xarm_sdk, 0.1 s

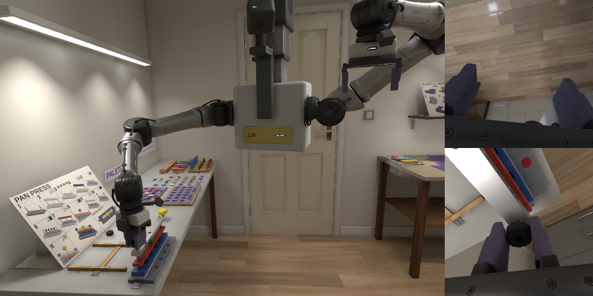R 571 -283 914, 0 0 -100, 2 100 0, 29. L 342 336 1347, 0 0 -100, 0 -100 0, 94. Base. Camera 1069 288 1333, -88 -44 -19, -44 90 -5
right.set_servo_cartesian([570.8, -282.5, 913.7, 179.9, 0.2, 178.7])
right.set_gripper_position(260)
left.set_servo_cartesian([341.7, 336.2, 1347.2, 180.0, 0.0, 0.1])
left.set_gripper_position(850)
base.move(0.0, 0.0, 0.0)

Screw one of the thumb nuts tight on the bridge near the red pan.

right.set_servo_cartesian([569.7, -281.5, 912.7, 179.9, 0.2, 188.2])
right.set_gripper_position(189)
left.set_servo_cartesian([341.7, 336.2, 1347.5, 180.0, 0.0, 0.1])
